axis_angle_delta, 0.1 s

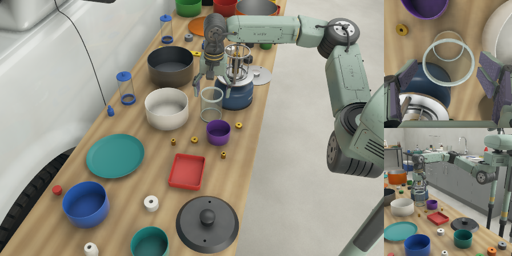R 727 -15 114, 0 0 -100, 81 59 0, 94. Base. Camera 108 636 847, 52 -47 -71, -68 -74 -1

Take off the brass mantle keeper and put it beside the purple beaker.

position: 0.0 0.0 2.1; rotation: 0.00 0.00 1.00 1.0
base: 0.0 0.0 0.0
